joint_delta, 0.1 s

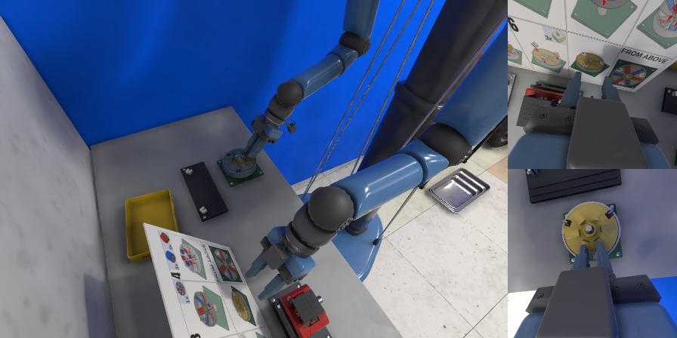R joints -17 -20 106 -11 -52 19, 422 -144 63, 57 2 -82, 4 -100 0, 17. L joints 5 3 94 0 -59 0, 591 261 125, 61 6 -79, 9 -100 -1, 40. Torso joints 845. Base. Camera 681 405 681, -29 -58 -76, -90 43 1

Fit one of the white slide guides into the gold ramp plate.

R493501500489495521515 B500500500
